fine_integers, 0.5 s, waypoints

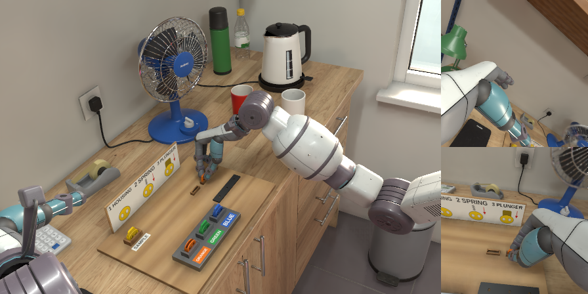R 839 -334 40, 11 39 -91, 94 -35 -3, 0, tips 21 48 153, 25 68 155, 9 53 89. L 814 241 456, 31 -87 -37, -94 -34 1, 119, tips 21 13 152, 30 -130 154, 6 -130 154. Camera 357 549 873, 35 -72 -60, -92 -38 -8
83870,-33444,4028,-23336,-16129,-4706,0,2138,4752,15294,2455,6791,15521,892,5344,8909,81448,24071,45633,17810,-12406,11975,11900,2138,1349,15194,2994,-12956,15361,578,-13006,15449

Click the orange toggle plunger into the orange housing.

83290,-31701,6454,-23469,-16198,-4967,0,2229,5455,15111,2601,6060,15323,893,5380,8188,81441,24070,45643,17809,-12406,11976,11900,2134,1349,15194,2993,-12955,15362,578,-13005,15450
